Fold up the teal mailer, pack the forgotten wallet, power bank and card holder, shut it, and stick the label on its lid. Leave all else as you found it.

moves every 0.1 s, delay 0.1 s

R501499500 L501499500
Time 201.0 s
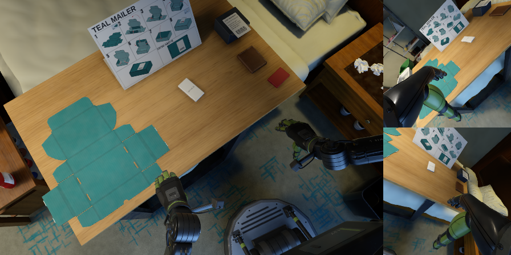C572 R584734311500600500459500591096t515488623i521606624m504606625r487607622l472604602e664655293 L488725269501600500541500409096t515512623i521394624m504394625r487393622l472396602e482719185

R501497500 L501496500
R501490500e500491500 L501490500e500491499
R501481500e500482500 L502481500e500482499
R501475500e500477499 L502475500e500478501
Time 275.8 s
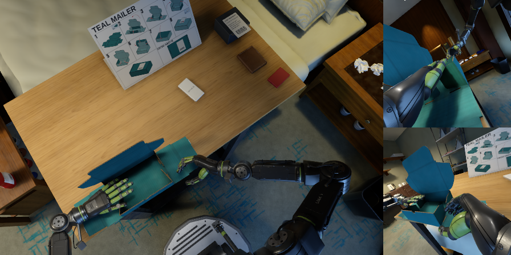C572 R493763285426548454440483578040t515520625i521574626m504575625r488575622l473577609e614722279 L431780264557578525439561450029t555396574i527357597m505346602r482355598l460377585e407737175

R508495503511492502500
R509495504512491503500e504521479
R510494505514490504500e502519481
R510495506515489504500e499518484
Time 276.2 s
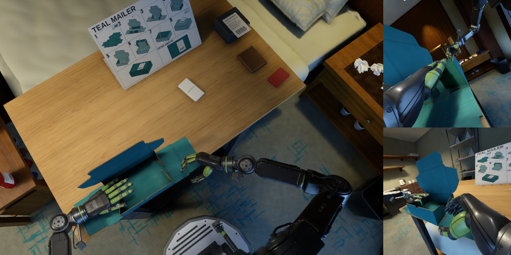C572 R497761287430554453431468565040t515520625i521574626m504575625r488575622l473577609e617732269 L431780264557578526439561450029t555396574i527357597m505346602r482355598l460377585e407737175

R510496506515489504500e496515489
R509498506514489504500e495513493
R509499506514488504500 Lt501501502
R508500507515488504500
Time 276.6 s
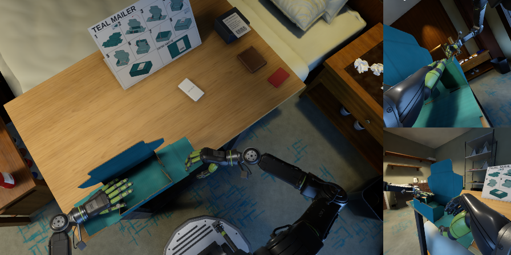C572 R502760289434560455425451545040t515520625i521574626m504575625r488575622l473577609e616739264 L431780264557578526439561450029t555396574i527357597m505346602r482355598l460377585e407737175

R507500507515489504500
R507501507515489503500 Lt501502502
R508502507515489503500 Lt500501502
R508502507515489503500
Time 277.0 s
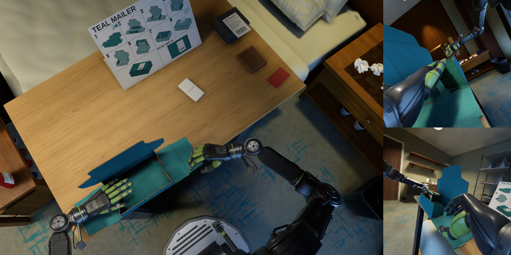C572 R506761292438567458422440519040t515520625i521574626m504575625r488575622l473577609e612743263 L431780264557578526439561450029t555396574i527357597m505346602r482355598l460377585e407737175

R508502506514488503500
R508502506514488503500
R508503507515489504500 Lt501502502
R508506506515489504500
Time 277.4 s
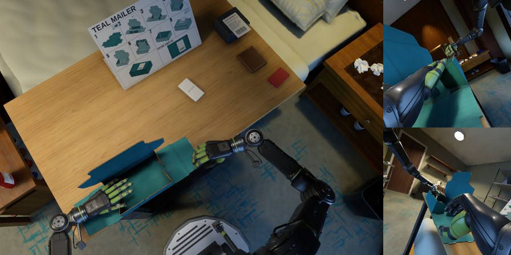C572 R510763295441572463425435492040t515520625i521574626m504575625r488575622l473577609e608745266 L431780264557578526439561450030t556396574i527357597m505346602r482355598l460377585e407737175

R507508505514489503500e493499508 Lt500502502l499502502
R503515506512490502500
R499523507509493502500 Lt500501502
R487525502505496501500 Lt501501502l500501501
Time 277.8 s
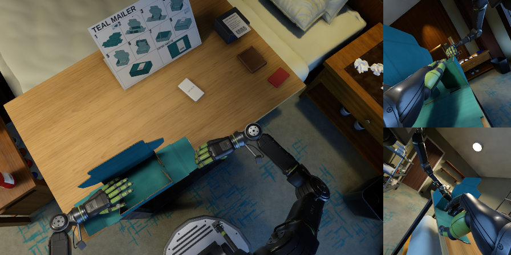C572 R512768299443576469431435468040t515520625i521574626m504575625r488575622l473577609e605745269 L431780264557578525439561450030t554396574i527357597m505346602r482355598l460378586e407737175

R473522494m500499500r500499500l500499500
R473507492
R484487495t500502500i500498500m500498500r500498500l500498500 Lt501502502
R490475501t500505499i500497499m500499500r500494500l500494500
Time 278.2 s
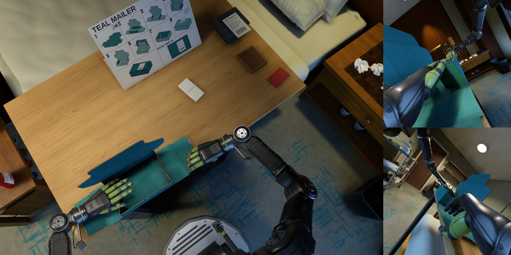C572 R504774297443576470432436464040t515519625i521574626m504574625r488574622l473576609e596751270 L431780264557578525439561450030t555396574i527357597m505346602r482355598l460378586e407737175

R491473506500500501500t501509499i500495499m500499500
R488474510499500502500t501516496i500492498m500497499 Lt502502502
R486475510499500502500t502521495i500490498m500495499 Lt503502502
R483477510499499502500t501519494i500491498m500495499e486495515 Lt503502502
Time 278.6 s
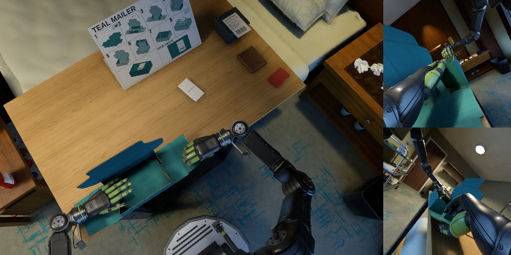C572 R499763300442575469433434465025t516529623i521567624m504571625r488569622l473571609e594749274 L431780264557578525439561450030t555396574i527357597m505346602r482355598l460378586e407737175

R481478510499499503500t501512496i500495499
R479479507498498504500t498485504i500506502m500500501 L501507499500500500500t500501502
R478479502498497504500t497479506 L501506500502500502500t499501502
R477480497497498505500t497478505i500507502 L500505500503500502500
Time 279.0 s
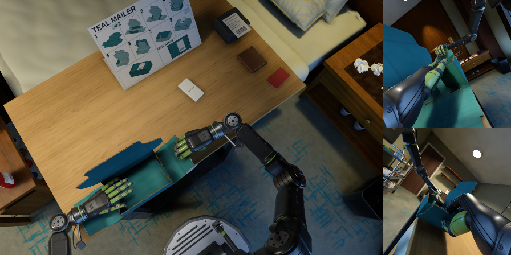C572 R491754303439572466437431465018t516533622i521564624m504568625r488569622l473571609e586748279 L431780264557578526439562451030t557396574i527357597m505346602r482355598l460378586e407738175

R476481492496498506500t498488502 L499504500503500502500t499501502
R483487491497499505500 L500503500503500503500
R493493495t499500500 L500503500504500503500t499501503
Rt500504499 L501503500503500502500l500499500
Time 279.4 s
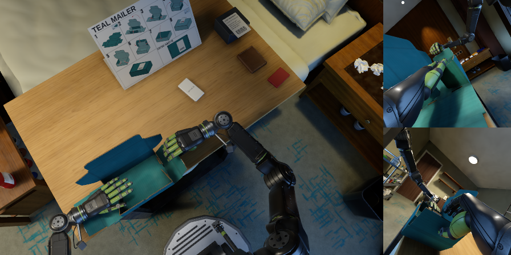C572 R483747301436566462443425466039t514515626i521568625m504569625r488569622l473571609e579749281 L430780265554578530437562454029t555396574i527357597m505346602r482355598l460379586e407738175

Rt500507499 Lt500502503
R500500500t501508499 L501504499l500499499
Rt501509499
Rt501508499
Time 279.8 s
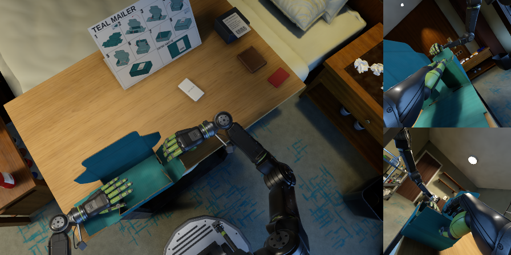C572 R483748301435566462443425466034t514520625i521568625m504569625r488569622l473571609e579749281 L430779266554578531436562455029t554396575i527357597m505346602r482355598l460378586e407738174

Rt501507499 L501505499500500501500t500501502
Rt501506499
Ll500498497
Rt500504499 Lt501502502
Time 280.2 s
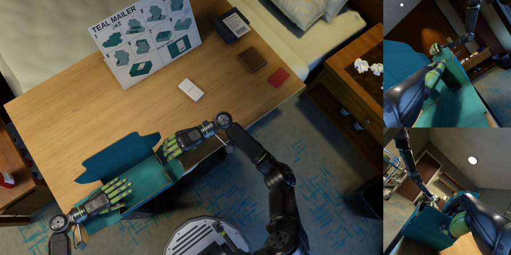C572 R483748301435566462443425466028t515525624i521568625m504569625r488569622l473571609e579749281 L430779266554578532436562455029t555396575i527357597m505346602r482355598l460379587e407738174

hold
R499499498t500502500r500501500l500501500 Ll500497496
R492495493499500502500 Lt500501502
R484491487497500505500t500500501i500501500m500501500 L501504498l499497496
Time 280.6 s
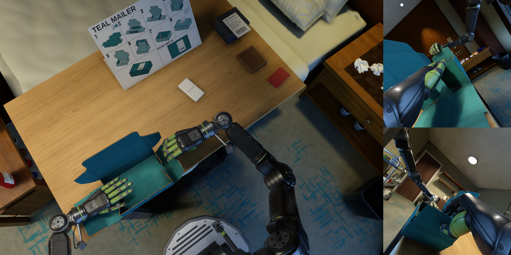C572 R482747301435566462443425467027t515527624i521568625m504569625r488569622l473571609e578749281 L430779266554578532436562455030t554396574i527357597m505346602r482355598l461378587e407738174

R479491484496500506500r500501500 Ll499498496
R478494484496500507500t501501500i501500500m500499500r500500499 Lt501502501l499498496
R479497485497500508500i500499500m500499500 Lt502502501l499498496
R481500487497499508500t501503499i500497500m500497500r500497500l500497500 Lt501501501l499498496
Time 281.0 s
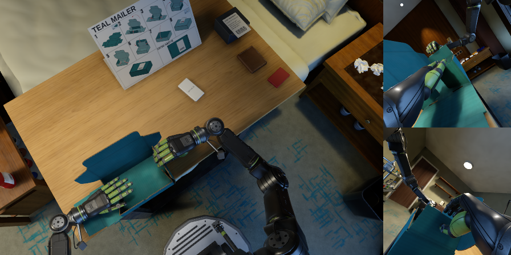C572 R473744294429557458451418471029t515525625i521569625m504569625r488569621l473571609e573753278 L430779266554578531436562455029t553396574i527357597m505346602r482355598l460377585e407738174

R484504488501499503500t500506499i499498500m500500499e489503497 L501505497499500500500t504502502l499498496
R486507489506499497500t500511497i500497499m500499499r500497500l500497500 L502505496497500499500t503502502l499498495
R490508492509499492500t501516496i500495498m500498499r500498500 L503505496496500498500t500501502l499497494
R494508495511499488500t501516495i500493498m500497499 L503505496496501498500t499501502l499497494
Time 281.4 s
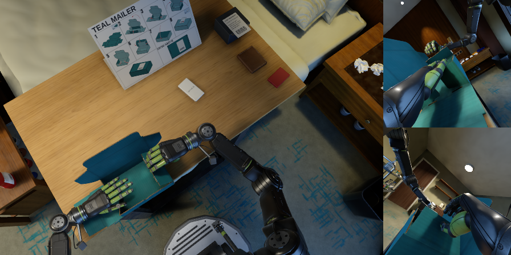C572 R467746290429558459452419467019t515533623i521566625m504567624r488567621l473568609e568755277 L430779265555578530437562453029t554396575i527357597m505346602r482355598l460376584e407738174

R499508498511500486500t501511497 L502505496496500497500t498500501l499498494
R502506499511500485500m500498500 L502506496495500497500l499498495
R503505501509500487500t500498501i500499500m500499500r500501500 L502505496t499500500l499498495
R504505501507501490500t499486504i500503501m500503501r500503500l500503500 Lt499500501l500500497
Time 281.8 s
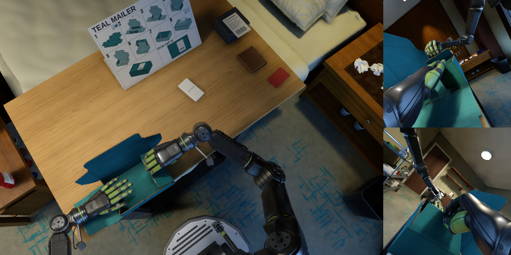C572 R467750290444577470438436455003t516546619i521563624m504564624r488566622l473568609e569749283 L431780264557578526439561450029t551395575i527357597m505346602r482355598l459373577e407738175

R504505501506501492500t499478505i500508501m500506501r500505500l500505500 Ll500501500
R504504502504500494500t499479504i500507501m500505501l500504500 Lt500500501l500503503
R503503502503500495500t500477503i500509501m500507501r500506500l500506500
R503504501503500496500t500485501i500505500m500503500r500503500l500503500 Lt501501500l500502504
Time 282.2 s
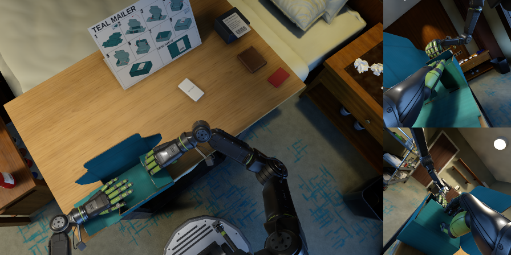C572 R468752291452584476431447451028t515527624i521570625m504570625r488570622l473573609e571745286 L431780264557578525439561450028t550394575i527357597m505346602r482355598l459373577e407738175

R503505501t500486500i500507500m500505500r500505500l500504500 Lt503502500l500502504
R503506501t500493500i500506500m500504500r500504500l499504500 Ll500502504
R503509501498500503500t500498500i500506500m500505500r500505500l499505500 Ll500502504
R503512501496500505500t500503500i500502500m500501500r500501500l500501500 Lt503501501
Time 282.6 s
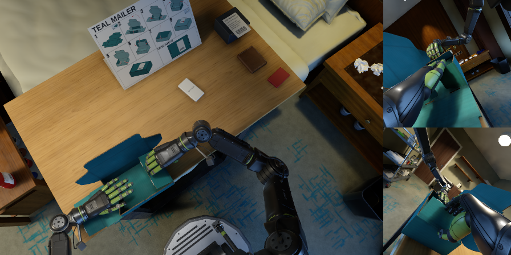C572 R470755292454586478430449450051t515512624i521579625m504576625r488576622l473578609e571745286 L431780264557578526439561450029t551395574i527357597m505346602r482355598l460375580e407738175

R503514500497500505500t500510500i500495500m500498500 Lt504501501l500502503
R502514500t500511499i500493500m500495500r500494500l500494500 Lt501501501l500502503
R500512500502500496500 Lt499500501l500502503
R498510499506501491500l500496500 Ll500502503
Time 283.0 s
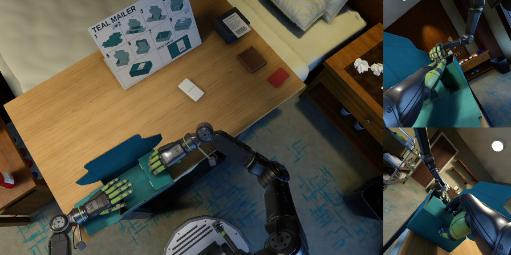C572 R471760292450583475432444452043t515518624i521576626m504577625r488574622l473576609e573748283 L431780264557578526438561450029t552395574i527357597m505346602r482355598l460376583e407738175

R496509497508501487500 Lt499500501l500502503
R496510497509501485500 Ll500502503
R496511497510501485500t501505500i500497500m500497500r500497500l500497500 Lt500501501l500502504
R497513497510501485500
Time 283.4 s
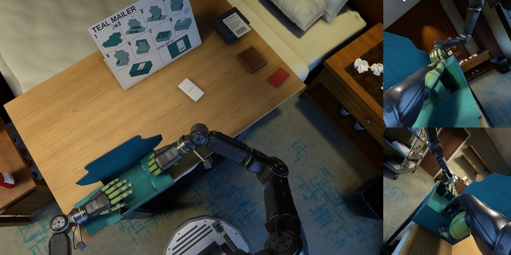C572 R470765292467593486423465448039t515521624i521575625m504574625r488572622l473574609e571745287 L431779264557578526438561451028t551395574i527357597m505346602r482355598l460377585e407738175

R498514498509501485500t501505500e490489510
R499514499508501487500 Lt500500501l500503503
R499510500506501490500t500506499i500496499m500497500l500498500 Ll500504504
R500506500504500493500t500506499i500495499r500499500l500497500 Lt501500500l500503503
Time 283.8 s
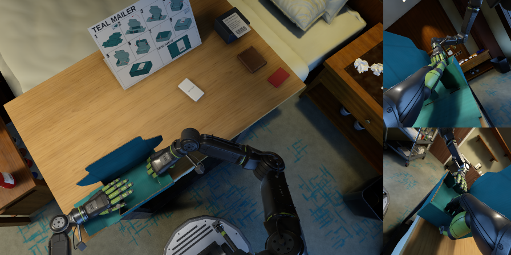C572 R471770292485599499417487446035t515523624i521573625m504572625r488569622l473571609e567740291 L431779264557578526438561451028t551395575i527357597m505346602r482355598l461379587e407738174

R501503500503500496500t500507499m500496500r500498500 Lt499500500l499500500
Rt500508499i500496500r500499500 Lt501501500
Rt500509498i500496499m500496499r500499500l500499500 Lt500501500
Rt501510498i500495499m500496499r500498500l500498500 Lt499500500l499500500
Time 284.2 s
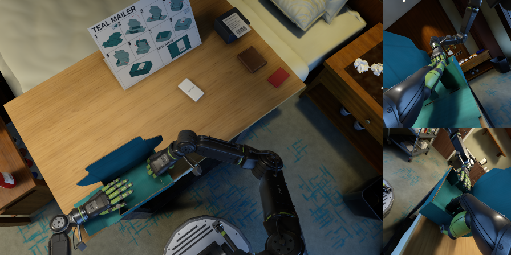C572 R471771293490599502416493446028t515526624i521569625m504569625r488568622l473568609e565739291 L431779264557578526438561451028t550395574i527357597m505346602r482355598l461379587e407738174

R499500499t501511498i500494499m500495499 Ll499500499
Rt501511498 Ll499499499
Rt501513497i500495499m500496499r500498499l500498500 Ll499499499
Rt501514496i500494499m500496499l500498500 Lt500500501
